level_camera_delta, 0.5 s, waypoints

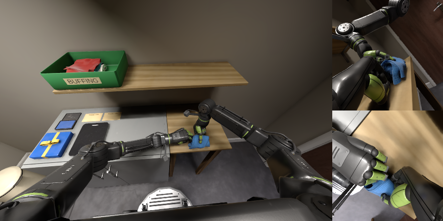R 193 602 300, 8 66 -75, -10 75 65, 7, tips 16 32 124, 16 63 125, 7 45 63, -10 43 56, -22 42 51. L 154 628 317, 72 67 17, -66 74 -13, 0, tips 21 -44 80, 18 -46 124, 6 -43 74, -10 -40 66, -22 -38 60. Base. Camera 1440, 0 75 67, 100 0 0

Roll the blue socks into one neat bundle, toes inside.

R500497498500500500493t500509498i501491497m500500500r500500500l500500500 L500500500t500499501i500498501m500500500r500500500l500500500 B500500500
